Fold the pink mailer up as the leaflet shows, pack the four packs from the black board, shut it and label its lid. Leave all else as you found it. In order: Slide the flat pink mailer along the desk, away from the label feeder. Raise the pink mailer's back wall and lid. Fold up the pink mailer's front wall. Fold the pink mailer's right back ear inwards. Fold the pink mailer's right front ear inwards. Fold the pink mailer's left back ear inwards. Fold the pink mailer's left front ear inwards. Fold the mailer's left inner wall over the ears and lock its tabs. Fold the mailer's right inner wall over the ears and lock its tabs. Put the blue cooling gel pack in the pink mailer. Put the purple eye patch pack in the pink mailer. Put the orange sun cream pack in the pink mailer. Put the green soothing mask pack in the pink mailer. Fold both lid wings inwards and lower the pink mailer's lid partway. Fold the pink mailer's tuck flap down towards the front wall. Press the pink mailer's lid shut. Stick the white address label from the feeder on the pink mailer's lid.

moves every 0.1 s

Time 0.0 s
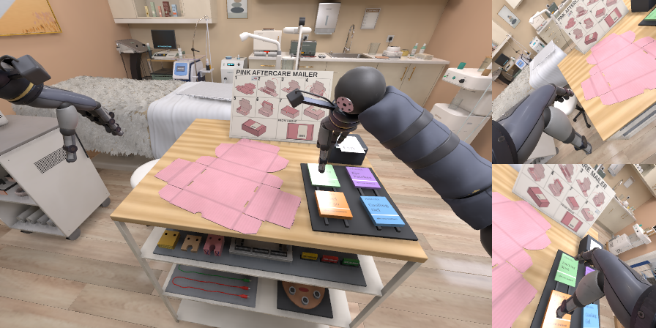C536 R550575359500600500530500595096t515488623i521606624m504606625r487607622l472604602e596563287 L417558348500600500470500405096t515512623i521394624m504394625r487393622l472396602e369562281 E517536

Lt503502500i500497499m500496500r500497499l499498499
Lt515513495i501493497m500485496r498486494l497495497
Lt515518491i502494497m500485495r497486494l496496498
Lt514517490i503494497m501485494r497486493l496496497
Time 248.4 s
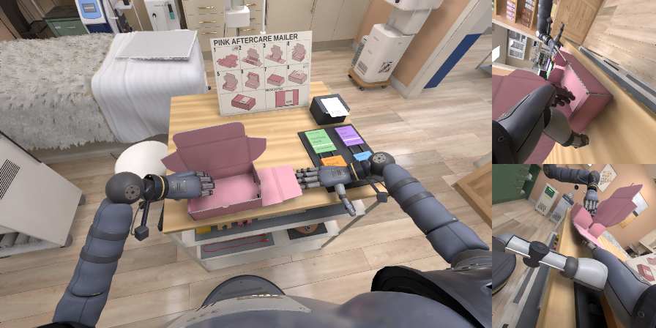C554 R561661332469595500405469501096t622501532i527644597m504653602r483645597l461625583e612609259 L460642324498591541401502490078t515500624i521407626m504407625r487406621l472406607e412630236 E492554

L506498499482496504500
L506498498482497504500e509498531
L505499498482497504500e511498530
L505499499483496505500
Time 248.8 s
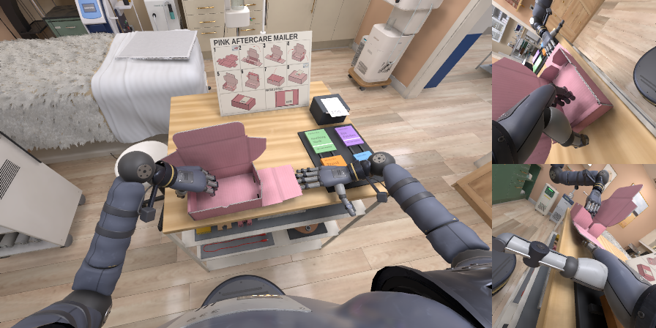C554 R561661331469595500405469501096t622501532i527644597m504653602r483645597l461625583e612609259 L462642322490598516401492485078t515500624i521407626m504407625r487406621l472406607e416629249 E492554

L505502499483496505500
L505506499485497504500e502493522
L503511499490499502500e493493511
L500514499e492497500
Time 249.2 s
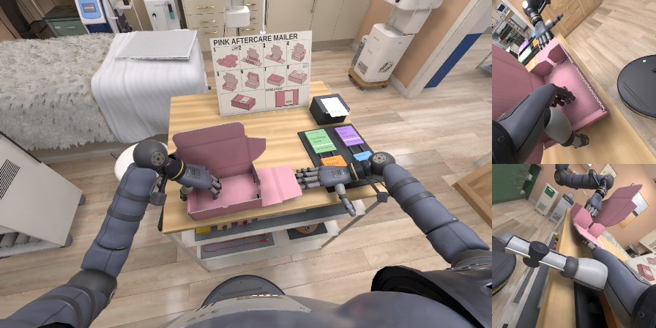C554 R561661331469595500405469501096t622501532i527644597m504653602r483645597l461625583e612609259 L463645321484599497403484484078t515500624i521407626m504407625r487406621l472406607e416627258 E492554

L499510499e496500496
hold
hold
Rm500501499 L500501500
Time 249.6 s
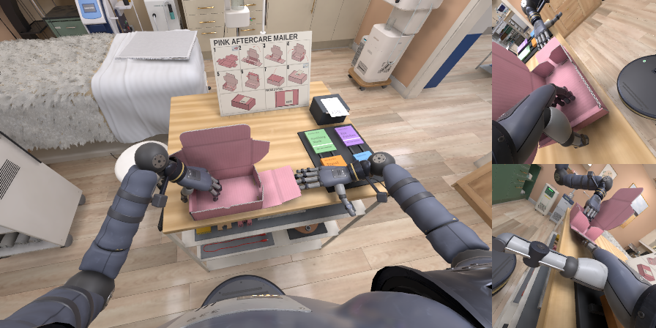C554 R561661331469595500405469501096t622501532i527644597m504653602r483645597l461625583e612609259 L463647321485599497402485484078t515500624i521407626m504407625r487406621l472406607e416627257 E492554

hold
R499499500 L499505500
R498498500m499501499 L499509500
R498498500 L498512500m500499500
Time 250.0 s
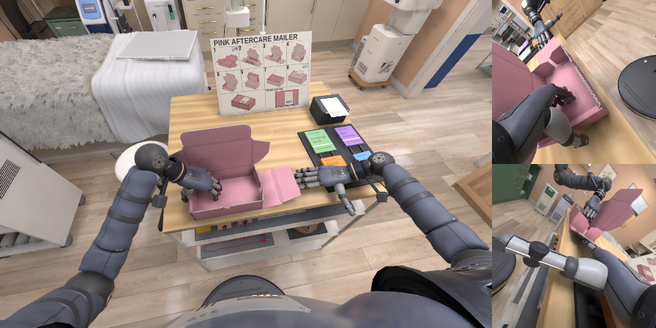C554 R561661332469595500405469501096t622501532i527644597m504654602r483645597l461625583e612609260 L463648322486599498402486484077t515500624i521408625m504408625r487406621l472406607e415627257 E492554

R498499500 L497515501
R498500501m501501499 L497516501
Rm502501499 Li500498500m500497501
Rm503502497
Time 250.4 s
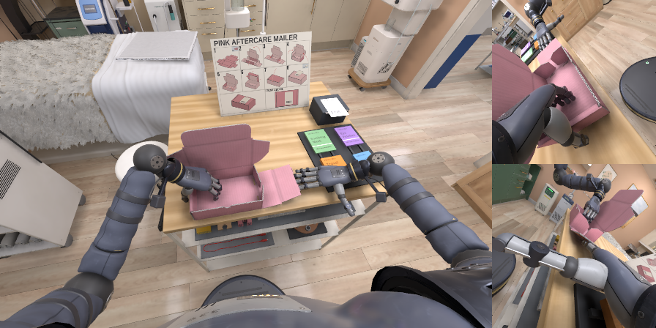C554 R561661332469595500405469501096t622501532i527644597m504654602r483645597l461625583e612609260 L464648322489599499402489485077t515500624i521408625m505408625r487406621l472406607e415627257 E492554

Rm503504494
Lm499496501
Rm501502497 Li499497500
R500500503m499498501 Lm499495501
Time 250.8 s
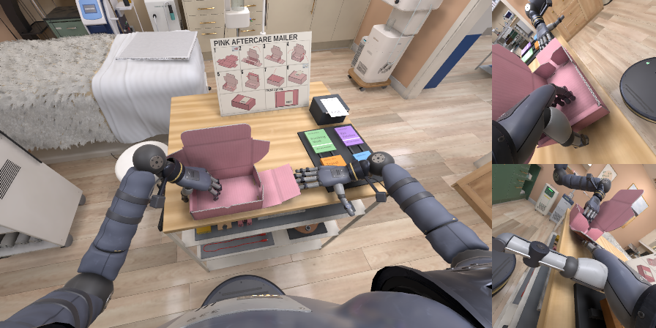C554 R560661332469595500405469501096t622501532i527644597m506656598r483645597l461625583e612609260 L463648322489599499402489485077t515500624i521408625m505408625r487406621l472406607e415627257 E492554

Rm498495505
Rm497494507 Li499497500
Rm496496506 Li499496500
Rm497496506 Lm499494502
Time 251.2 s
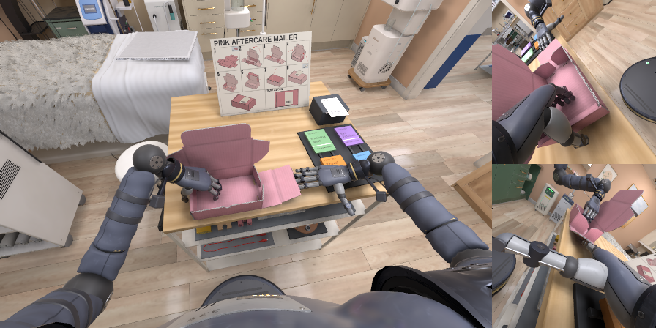C554 R561660332469595500405469501096t622501532i527643597m502650606r483645597l461625583e612609261 L463648322489599499402489485077t515500624i521408625m504408625r487406621l472406607e415627257 E492554

Rm499498503
R498497502i500502496m502503497
R496488502i499504495m502505495 Li499496500
R493480501i499504495m502504495 Lm498493502
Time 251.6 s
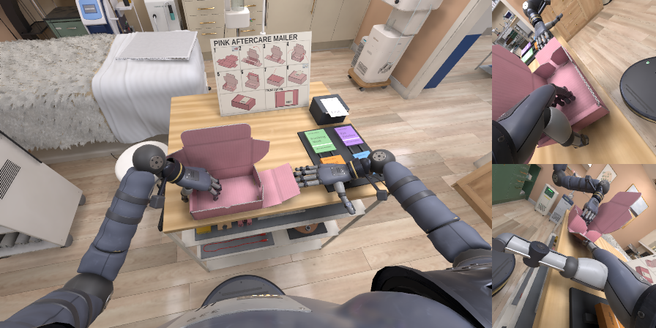C554 R560657332469595500405469501096t622501532i527645595m503653604r483645597l461625583e613609260 L463648322489599499402489485077t515500624i521408626m504408625r487406621l472406607e415627257 E492554

R491477501i499502497m501502497
R489477500500500499500i500504495m501504495e508491501 Li499495500
R488478500m500505494e507491502
R488483500i501504495 Lm498492501
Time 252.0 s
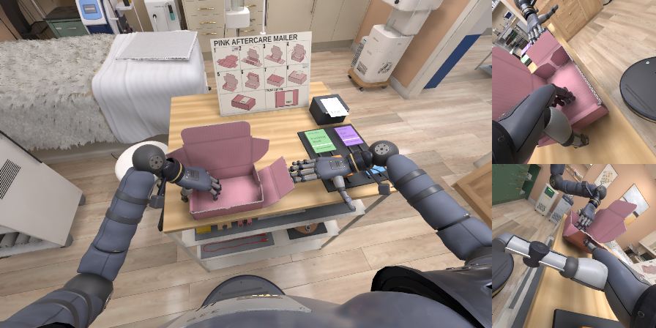C554 R555647331471596501404471501096t622501532i526647592m504654602r483645597l461625583e616605261 L463648322489599499402489485077t515500624i521407626m504407625r487406621l472406607e415627257 E492554

R493492501499500500500i501502496m500504494
R498498502i501499501
R500501503i500496505m501504494 Li500495499
Ri500496506
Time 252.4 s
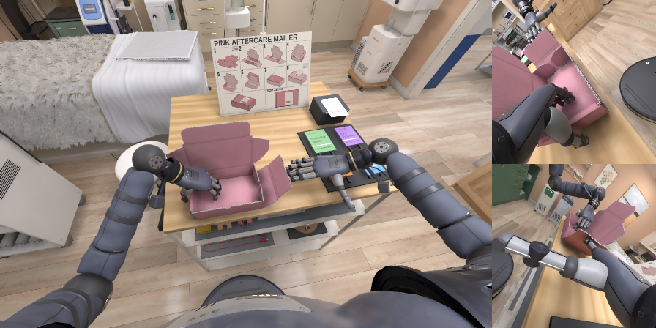C554 R554646331471596500404471501096t622501532i527646594m504654602r483645597l461625583e616605261 L463648322489599499402489485078t515500624i521407626m504407625r487406621l472406607e415627257 E492554

Li500495498
hold
R500501503
R500502503i500500499
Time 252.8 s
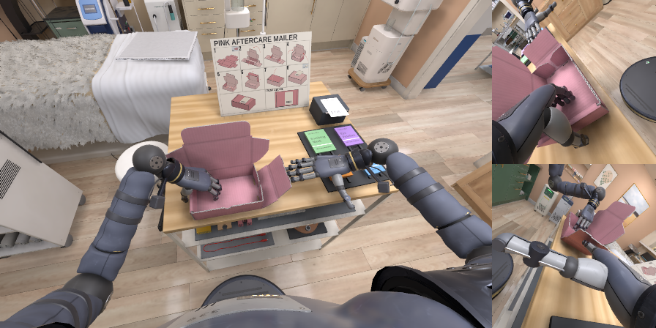C554 R554646331471596500404471501096t622501532i527644597m505654601r483645597l461625583e616605261 L463648322489599499402489485078t515500624i521407625m504407625r487406621l472406607e415627257 E492554

Rm499504494 Lm499492502
Ri500499500m499504494
Rm498504494 Li500495500
R499500503i500500501 Lm498491502
R494494502m498504494
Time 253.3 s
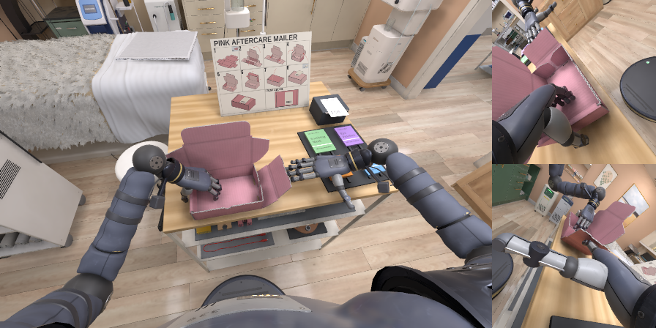C554 R554646331471596500404471501096t622501532i527643597m504655601r483645597l461625583e616605261 L463648322489599499402489485078t515500624i521407625m504407625r487406621l472406607e415627257 E492554

R487486501
R483483500500501499500m500504494
R482484499m502504494
R487490500500500499500m503504494 Lm498491502
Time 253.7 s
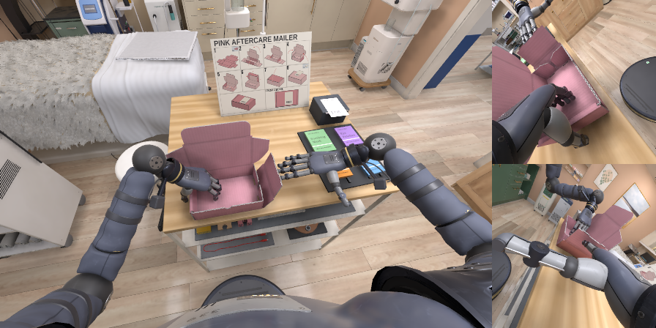C554 R548640331472596501404472501096t622501532i527644597m503655600r483645597l461625583e616604263 L463648322489599499402489485078t515500624i521407625m504407625r487406621l472406607e415627257 E492554

Rm504504494
hold
Rm502504494
Rt498496510i499494507m500491509r502488512l503496506
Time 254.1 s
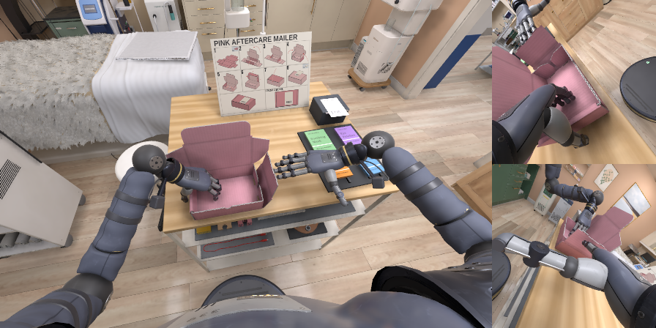C554 R546638330473596501404473501096t622501532i527644597m506656599r483645597l461625583e616604263 L463648322489599499402489485078t515500624i521407625m504407625r487406621l472406607e415627257 E492554

Rt485487542i495468525m497439525r505468522l511480519
Rt461482565i494464525m497438522r504471519
Rt432486568i496472516m498458507r502484509 Lm497490502
Rt410500549i498488505m500498500r501490504
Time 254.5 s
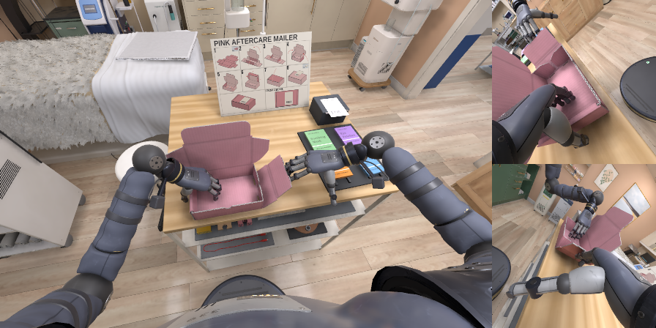C554 R546638330473596501404472501096t596484587i522610622m503597625r487615619l471607600e616604263 L463648322489599499402489485078t515500624i521407625m504407625r487406621l472406607e415627257 E492554

Ri500499500m501510500r501492503l501499501
Ri500503499m501510500r501492502l501499501
Rm501507500r500497500
Rt497501500m500505500r500500499l501500500
